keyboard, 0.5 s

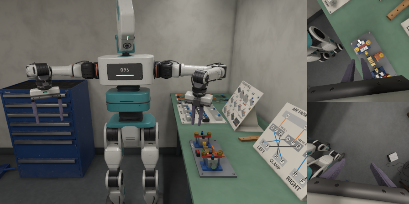R -540 393 1008, 0 100 0, -91 0 -42, 100. L 221 429 1027, 0 98 19, 91 7 -40, 23. Base. Camera 602, 0 29 96, 100 2 0

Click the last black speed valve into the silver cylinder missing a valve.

L> a52 r31 s74 k9 e23 j2
